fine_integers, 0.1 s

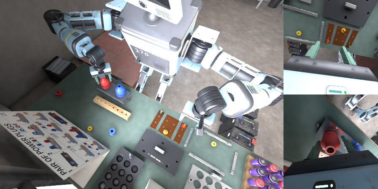R 345 -184 76, 0 0 -100, -75 66 0, 65. L 377 360 174, 0 -1 -100, 1 -100 1, 68. Base. Camera 686 270 754, -47 -25 -85, -51 86 3
34472,-18366,7632,-12894,28637,73,6494,37728,36016,17434,31298,93,-78,6787,0,0,0

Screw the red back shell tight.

34473,-18366,7632,-14619,27799,73,6494,37724,36024,17400,31298,93,-87,6787,-18,4,0
